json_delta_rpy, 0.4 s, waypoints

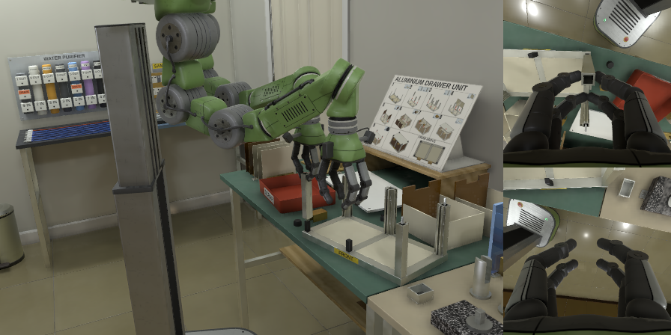R 406 -453 235, 0 0 -100, 54 -84 0, 29, tips 18 -23 147, 18 23 147, -18 23 147, -18 -23 146. L 386 -149 192, 1 1 -100, -54 84 1, 14, tips 18 16 147, 18 -14 147, -18 -6 143, -18 7 144. Base. Camera 186 -1393 621, 3 95 -30, 100 -5 -6

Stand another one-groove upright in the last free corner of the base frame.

{"right": {"position": {"x": 0.2, "y": -0.2, "z": -0.1}, "rotation": {"roll": -0.1, "pitch": 0.0, "yaw": 0.0}, "grip": 0.24, "thumb": {"thumb_x": 0.0, "thumb_y": 0.2, "thumb_z": 0.0}, "index": {"index_x": 0.0, "index_y": 0.1, "index_z": -0.1}, "middle": {"middle_x": 0.0, "middle_y": 0.1, "middle_z": -0.1}, "ring": {"ring_x": 0.0, "ring_y": 0.4, "ring_z": 0.0}}, "left": {"position": {"x": -0.6, "y": -0.5, "z": -3.3}, "grip": 0.00, "thumb": {"thumb_x": 0.0, "thumb_y": -9.7, "thumb_z": -3.7}, "index": {"index_x": 0.0, "index_y": 13.0, "index_z": -5.0}, "middle": {"middle_x": 0.0, "middle_y": 4.0, "middle_z": -1.6}, "ring": {"ring_x": 0.0, "ring_y": -3.9, "ring_z": -1.7}}, "base": {"forward": 0.1, "left": 0.2, "turn_left": 0.0}}
